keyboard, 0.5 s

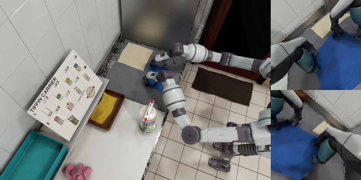R 205 1495 1123, -1 100 0, -98 -1 20, 48, tips 21 24 153, 29 92 154, 6 92 155. L 133 1495 960, -1 100 0, 83 1 -55, 46, tips 21 -25 153, 30 -92 154, 6 -91 154. Base. Camera 1519, 0 86 51, 100 0 0

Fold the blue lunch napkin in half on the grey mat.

R> f6 L> f5
